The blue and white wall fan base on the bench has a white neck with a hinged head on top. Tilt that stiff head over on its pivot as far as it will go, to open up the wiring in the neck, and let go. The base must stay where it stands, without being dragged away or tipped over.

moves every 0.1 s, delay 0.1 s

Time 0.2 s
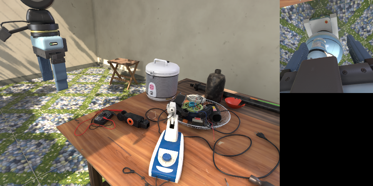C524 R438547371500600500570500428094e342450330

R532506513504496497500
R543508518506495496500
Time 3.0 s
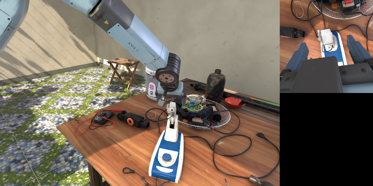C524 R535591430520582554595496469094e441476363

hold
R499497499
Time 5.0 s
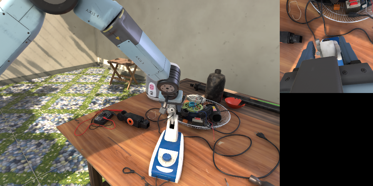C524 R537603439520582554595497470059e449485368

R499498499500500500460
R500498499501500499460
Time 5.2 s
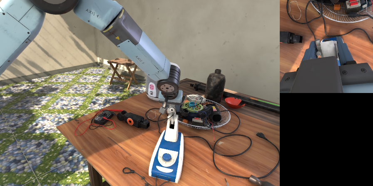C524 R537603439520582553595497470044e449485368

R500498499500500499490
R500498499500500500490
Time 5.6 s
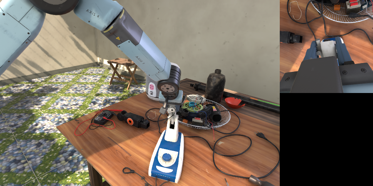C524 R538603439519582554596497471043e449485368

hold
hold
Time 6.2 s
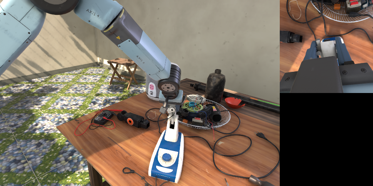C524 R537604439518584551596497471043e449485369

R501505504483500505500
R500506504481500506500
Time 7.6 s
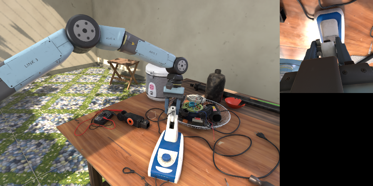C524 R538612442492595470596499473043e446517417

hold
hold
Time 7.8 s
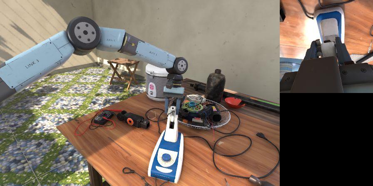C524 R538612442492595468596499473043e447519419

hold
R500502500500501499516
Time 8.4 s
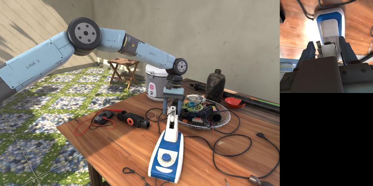C524 R538613442492595468596499473059e447520419

R500498499
R500493499500500499536
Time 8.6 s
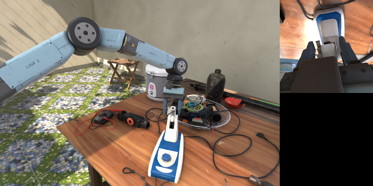C524 R538613442493595468596498473059e447519419

R500483499
R499470498500500500500
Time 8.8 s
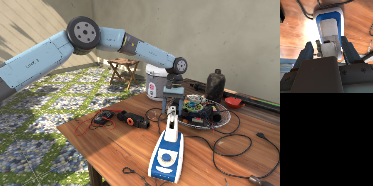C524 R538612442493595468596498473072e446519419

R498459496
R497452492
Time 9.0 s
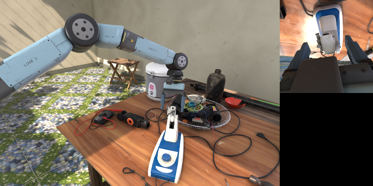C524 R538605441493595468596498473090e445516418

R496451489
R496456488
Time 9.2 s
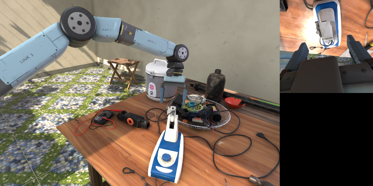C524 R538595440493595468596498473094e444511416

R496465489
R497479492
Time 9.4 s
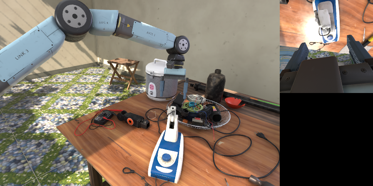C524 R537587437493595468596498473094e442506413

R498490496
R499497499
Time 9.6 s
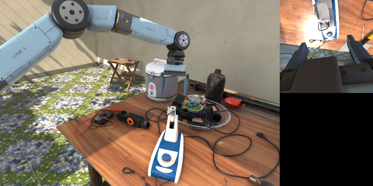C524 R537583436493595468596498473094e441503412

hold
hold
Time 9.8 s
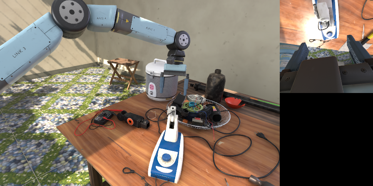C524 R536583436493595468596498473094e441503412

hold
hold
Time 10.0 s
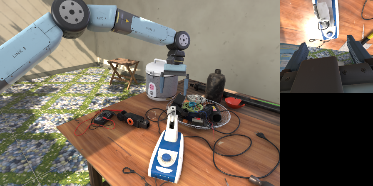C524 R536583436493595468596498473094e441503412

hold
hold
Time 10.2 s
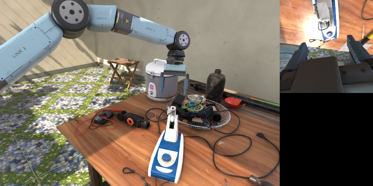C524 R536583436493595468596498473094e441503412

hold
hold
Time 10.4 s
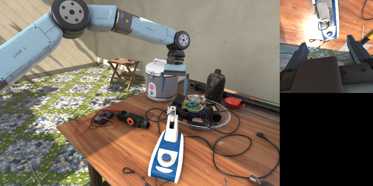C524 R536583436493595468596498473094e441503412

hold
hold
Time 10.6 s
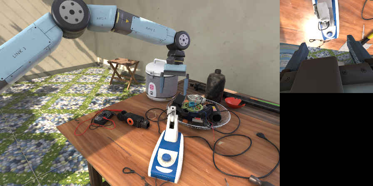C524 R536583436493595468596498473094e441503412

hold
hold
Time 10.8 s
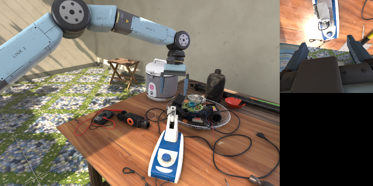C524 R536583436493595468596498473094e441503412

hold
hold
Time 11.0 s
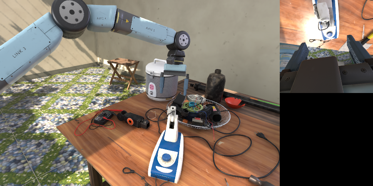C524 R536583436493595468596498473094e441503412

done
